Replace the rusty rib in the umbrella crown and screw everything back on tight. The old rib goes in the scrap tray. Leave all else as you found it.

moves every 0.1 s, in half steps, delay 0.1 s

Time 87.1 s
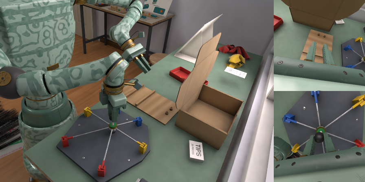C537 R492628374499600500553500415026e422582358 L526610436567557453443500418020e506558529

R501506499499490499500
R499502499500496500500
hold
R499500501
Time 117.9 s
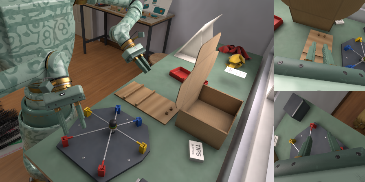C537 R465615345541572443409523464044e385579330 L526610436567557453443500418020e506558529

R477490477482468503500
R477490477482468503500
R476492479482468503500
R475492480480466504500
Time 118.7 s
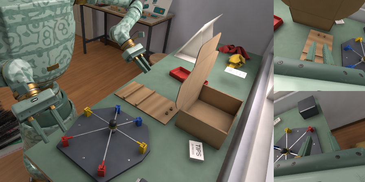C537 R456611336563559450435505424044e362568323 L526610436567557453443500418020e506558529

R491498495494490500500
R496498496
R499500499500498500500
hold
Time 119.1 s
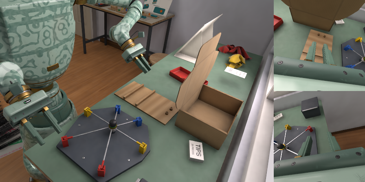C537 R454610334567557453442500418044e356565323 L526610436567557453443500418020e506558529

hold
hold
hold
hold
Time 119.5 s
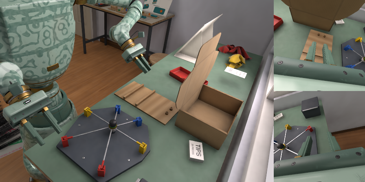C537 R454610334567557453443500418044e356565323 L526610436567557453443500418020e506558529

hold
hold
hold
hold
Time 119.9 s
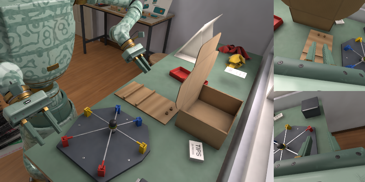C537 R454611334567557453443500418044e356565323 L526610436567557453443500418020e506558529

done
